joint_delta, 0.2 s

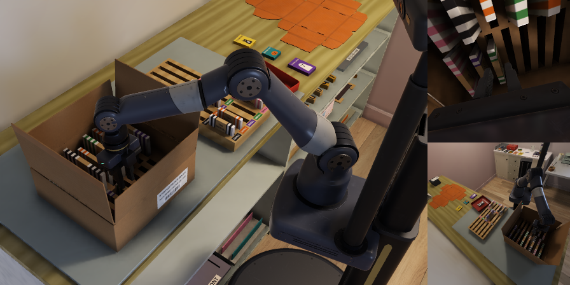R joints -28 52 52 4 82 41, 552 276 120, -13 1 -99, -25 -97 2, 25. Torso joints 582. Base. Camera 66 1012 1121, 23 -68 -70, -93 -37 6

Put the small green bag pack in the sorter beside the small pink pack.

R497508499501491503500 B500500500
